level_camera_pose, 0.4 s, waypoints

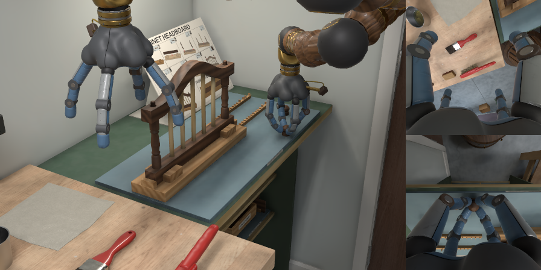R 255 734 1541, 0 100 0, -97 0 -23, 20, tips 0 -19 178, 20 0 179, 1 21 178, -20 0 179. L -161 427 963, 0 100 0, 20 0 98, 195, tips 0 110 179, 110 0 179, 0 -110 179, -110 0 179. Base. Camera 777, -1 44 90, 100 1 0
R564684635500600500403500477020t500500500i500500500m500500500r500500500 L460607491500600500520500598195t500500500i500500500m500500500r500500500 B500500500

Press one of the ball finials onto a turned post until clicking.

R564681635500600500403500477005t500518489i472500481m499472482r527499483
